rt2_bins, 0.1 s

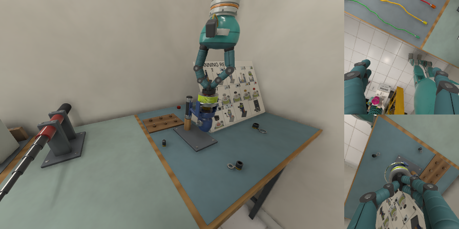R 330 -382 212, 6 1 -100, 96 27 6, 2, tips 0 -12 145, 12 6 146, -12 8 146. L 290 342 339, 1 0 -100, 10 -100 0, 126, tips 0 75 145, 12 -74 147, -12 -74 147. Base. Head -46 26. Camera 172 -67 274, 63 -65 -43, -72 -70 0

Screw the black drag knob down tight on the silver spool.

0 128 128 128 128 127 88 255 128 128 128 128 128 128 128 128 128 128 128 128 128 128 128 0 128 128 128 128 128 128 128 128 128 128 128 128 128 128
